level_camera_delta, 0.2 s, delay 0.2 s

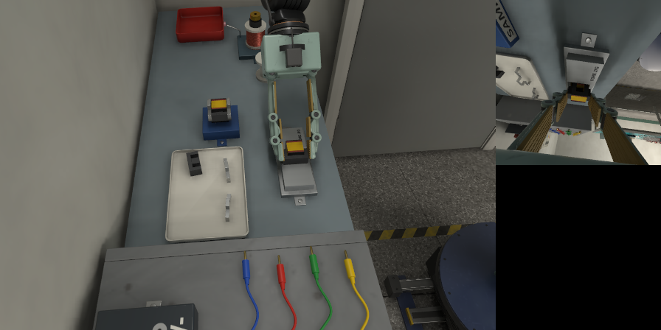R 89 635 540, 5 67 -74, 100 0 7, 54. Base. Camera 696, -2 79 62, 100 2 0

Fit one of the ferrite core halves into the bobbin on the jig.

R500500500500500500515 B500500500
